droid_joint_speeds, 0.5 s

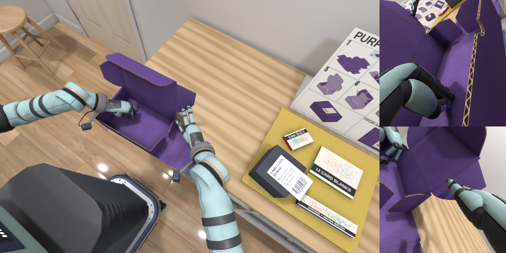R joints 31 63 -34 114 75 -40 10, 495 -188 885, 24 25 -94, 66 66 34, 24, tips 47 88 62, 22 120 82, 4 127 87. L joints 27 27 -35 113 51 -76 30, 450 49 813, 11 -10 -99, -72 68 -15, 0, tips 10 -37 101, 19 -39 105, 2 -41 104. Torso joints 237. Base. Camera 328 -293 1440, 32 20 -93, 56 -83 1

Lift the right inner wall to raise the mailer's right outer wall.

[-0.34, 0.31, 0.10, 0.32, 0.05, 0.22, -0.14, 0.70, 0.000, 0.000, 0.000, 0.000, 0.000, 0.000, 0.000, 0.002, -0.001, 0.00, 0.00, 0.00, 0.00, 0.00, 0.00, 0.00, 1.00, 0.000, 0.000, 0.000, 0.000, 0.000, 0.000, 0.000, 0.000, 0.000, 0.000, 0.000, 0.000, 0.000]
